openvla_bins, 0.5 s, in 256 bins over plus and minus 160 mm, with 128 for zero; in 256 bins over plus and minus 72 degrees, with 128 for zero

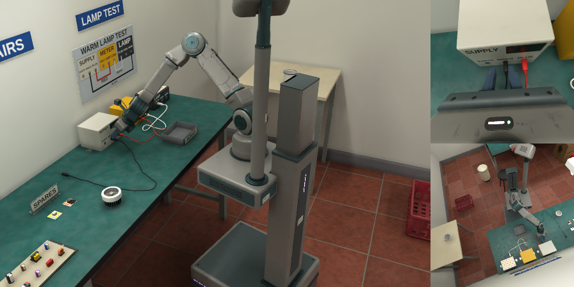R -458 -42 1937, -59 53 61, 41 -45 79, 26. Base. Camera 1008, -1 -86 -51

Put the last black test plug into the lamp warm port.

90 157 59 128 128 128 130 128 128 128
